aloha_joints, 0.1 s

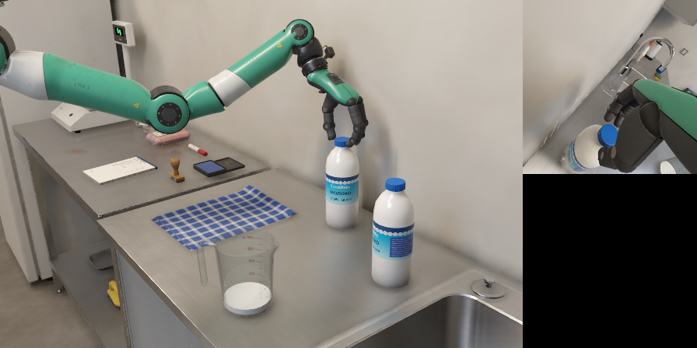R joints 19 60 59 -33 -99 53, 796 -356 1151, 0 0 -100, 12 -99 0, 48, tips 21 24 153, 34 92 155, 9 93 154. Camera -92 -1353 1587, 50 78 -37, 83 -56 -5
[0.332, 1.046, 1.033, -0.583, -1.734, 0.922, 0.40, 0.021, 0.024, 0.153, 0.034, 0.092, 0.155, 0.009, 0.093, 0.154]

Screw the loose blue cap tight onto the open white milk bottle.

[0.348, 1.007, 1.115, -0.526, -1.701, 0.787, 0.40, 0.022, 0.024, 0.154, 0.034, 0.092, 0.154, 0.009, 0.092, 0.154]
